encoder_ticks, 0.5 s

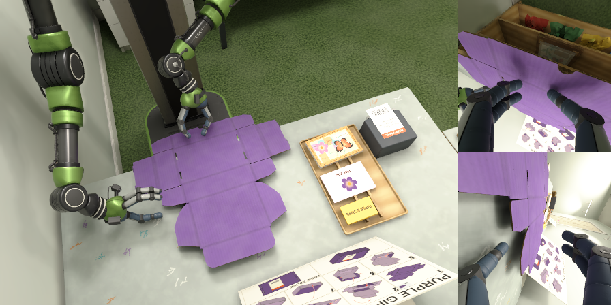R joints 13 27 42 40 -69 -119, 623 -146 69, 11 96 -26, -22 28 93, 85, tips 0 -52 146, 12 51 146, -12 51 146. L joints -55 -17 96 -43 -84 -5, 385 24 18, 70 -25 -67, 0 94 -34, 39, tips 0 29 145, 12 -28 147, -12 -28 147. Torso joints 701. Base. Camera 1008 31 974, -47 7 -88, 29 95 -8
2200,2360,2531,2498,1268,689,85,0,-52,146,12,51,146,-12,51,146,1424,1853,3145,1557,1094,1988,39,0,29,145,12,-28,147,-12,-28,147,701,0,0,2048

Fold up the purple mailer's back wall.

2201,2360,2531,2498,1267,689,86,0,-52,145,12,51,146,-12,51,146,1425,1857,3128,1557,1105,1995,40,0,29,145,12,-28,147,-12,-28,147,701,0,0,2048
